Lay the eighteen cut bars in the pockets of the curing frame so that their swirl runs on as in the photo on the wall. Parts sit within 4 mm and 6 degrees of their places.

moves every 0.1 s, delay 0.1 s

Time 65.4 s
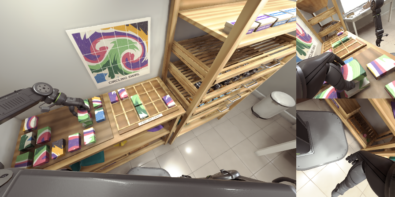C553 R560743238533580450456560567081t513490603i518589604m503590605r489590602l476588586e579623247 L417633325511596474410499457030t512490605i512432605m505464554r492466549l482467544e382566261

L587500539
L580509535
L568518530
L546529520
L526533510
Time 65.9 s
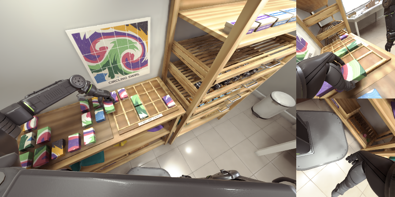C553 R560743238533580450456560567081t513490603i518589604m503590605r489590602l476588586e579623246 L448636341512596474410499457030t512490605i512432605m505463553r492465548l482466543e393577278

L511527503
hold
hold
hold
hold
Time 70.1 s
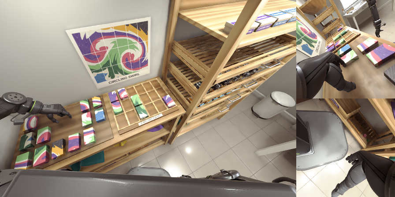C553 R560743238533580450456560567081t513490603i518589604m503590605r489590602l476588586e579623247 L386636314506599488411500455035t513493605i513429605m505463562r492466555l482467550e378558250

L435502458
L444508463504500502500
L458516472
L472520480502500502500
L486516489
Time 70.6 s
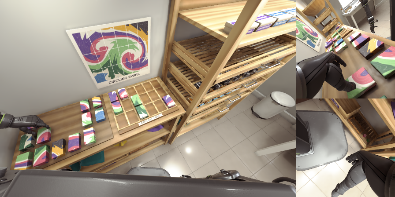C553 R560743239533580450456560567081t513490603i518589604m503590605r489590602l476588586e579623247 L364639300504600493411501455035t513493605i513429605m505463562r492466555l482467550e377554247

L494509494
hold
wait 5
L501498500
hold
hold
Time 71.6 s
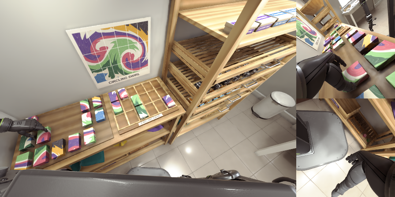C553 R560743238533580450456560567081t513490603i518589604m503590605r489590602l476588586e579623247 L361642298503600494411500455035t513493605i513429605m505463562r492466555l482467550e378557248

hold
L502505499500499500500t500502500i500498500
L503512499t500504500i500496500
L503517498
L502518498
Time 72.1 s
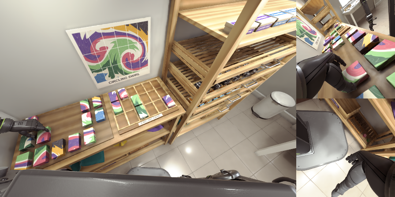C553 R560743239533580450456560567081t513490603i518589604m503590605r489590602l476588586e579623247 L361644298503600494411500454038t513495605i513426605m505463562r492466555l482467550e378558248

L501514499
L501508499500500500500
hold
L501500499
hold
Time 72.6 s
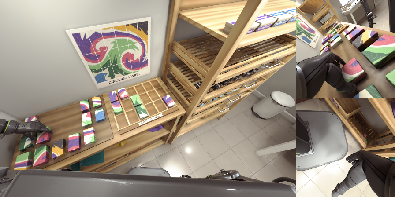C553 R560743238533580450456560567081t513490603i518589604m503590605r489590602l476588586e579623247 L361649298503600494411500454040t513497605i513425605m505463562r492466555l482467550e378562249

hold
Lt500498500i500502500
Lt500496500i500504500
Lt500496500i500504500
Lt500496500i500504500
Lt500497500i500505500
Lt500497500i500505500
Lt500501500i500501500
Lt500495500i500505500m500500499l501500499
Lt501488499i501511499m500500497r500500498l501500498
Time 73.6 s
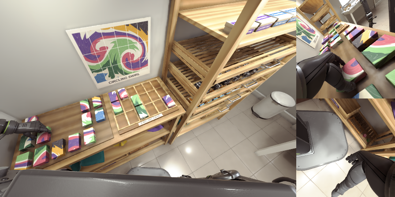C553 R560743238533580450456560567081t513490603i518589604m503590605r489590602l476588586e579623247 L361649298503600494411500454033t512492605i513431606m505463562r492466555l482467550e379562249

Lt501484498i501515498
L501496499i501514498m500500497r500500498l501500498
L501482499t501484498i501516498m500500497r500500498l500500498
L504467500r500500498
L519456508m500500497r500500498l500500498
L538454518500501500500r500500498
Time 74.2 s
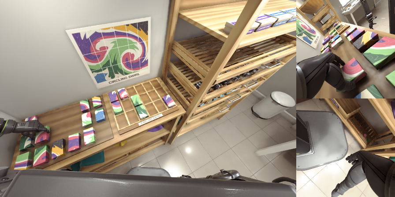C553 R560743238533580450456560567081t513490603i518589604m503590605r489590602l476588586e580623246 L362645298503600494411500454030t513490605i512432605m505463557r492466552l482467547e378559248

L559465529
L573479536m500500498r499500498l500499498
L581490540
L585496542
L586498543t500484498m500499498r500499498l500499499
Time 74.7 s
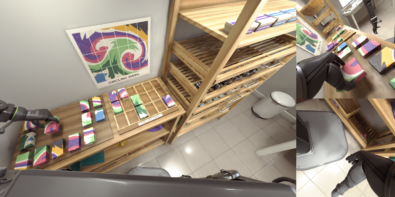C553 R560743239533580450456560567081t513490603i518589604m503590605r489590602l476588586e579623247 L381633309502600493411499455030t513491605i512432605m505463554r492466549l482466544e377549245

L587498543e505532523
L587498543e509537530
L588498542501501499500e513537537
L588498541
L588498540
